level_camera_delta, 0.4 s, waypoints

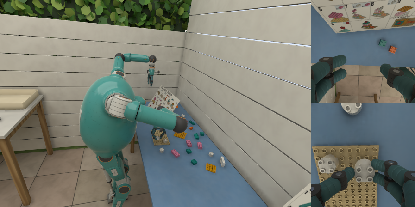R 90 769 1028, 0 100 1, -98 0 -19, 24, tips 0 -21 145, 12 20 146, -12 21 147. L -5 493 1499, 0 100 0, 24 0 -97, 50, tips 0 34 146, 12 -33 147, -12 -33 147. Base. Camera 827, 4 42 90, 100 -9 0

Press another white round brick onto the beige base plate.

R500511499500499500485t500509497i500494499m500491497 L500500500500500500501t500499500i500500500m500500500
